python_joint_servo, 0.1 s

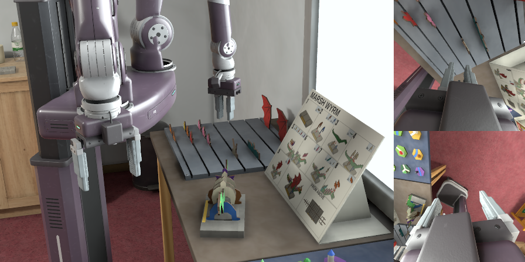R joints 67 11 8 133 0 27 -23, 166 -439 288, 0 0 -100, -71 -71 0, 94. L joints 38 4 60 110 2 5 34, 244 329 149, 1 0 -100, 96 -29 1, 26. Torso joints 766. Base. Camera 553 -1306 719, -23 91 -35, 97 23 -4
right.servo_j([1.175, 0.195, 0.146, 2.325, 0.006, 0.474, -0.398])
right.gripper.move(0.094)
left.servo_j([0.656, 0.071, 1.053, 1.924, 0.032, 0.086, 0.588])
left.gripper.move(0.026)
torso.move(0.766)
base.move(0.000, 0.000, 0.000)

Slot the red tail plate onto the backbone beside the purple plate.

right.servo_j([1.175, 0.195, 0.146, 2.326, 0.004, 0.473, -0.396])
left.servo_j([0.848, 0.084, 1.042, 1.923, 0.040, 0.085, 0.563])
